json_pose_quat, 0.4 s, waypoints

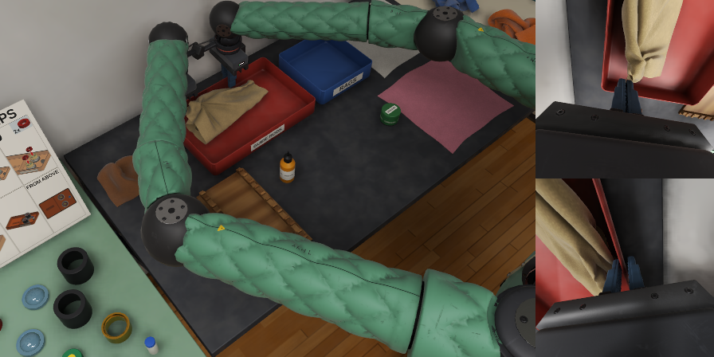R 1037 78 32, 5 1 -100, 100 0 5, 13. L 988 259 82, 0 0 -100, -100 0 0, 1. Base. Camera 106 683 1091, 46 -37 -81, -62 -78 0
{"right": {"position": [1.037, 0.078, 0.032], "rotation": [0.017, 0.706, 0.708, 0.022], "gripper": 0.013}, "left": {"position": [0.988, 0.259, 0.082], "rotation": [0.001, 0.709, -0.705, 0.000], "gripper": 0.001}, "base": [0.000, 0.000, 0.000]}

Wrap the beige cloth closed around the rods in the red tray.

{"right": {"position": [1.037, 0.079, 0.028]}, "left": {"position": [0.988, 0.260, 0.082], "gripper": 0.003}}
